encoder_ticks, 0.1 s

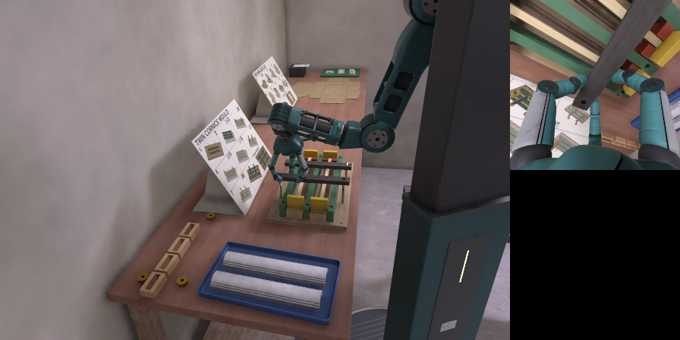R joints -65 10 98 -42 -108 -99, 289 281 111, -1 -2 -100, -87 50 -1, 47, tips 0 -23 153, 32 18 152, -32 18 151. Torso joints 829. Base. Camera -705 604 701, 86 -18 -47, -24 -97 -8
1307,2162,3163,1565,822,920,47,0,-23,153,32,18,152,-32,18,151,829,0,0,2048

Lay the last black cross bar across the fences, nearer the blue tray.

1308,2157,3161,1565,831,927,32,0,-3,143,24,14,149,-25,15,150,829,0,0,2048
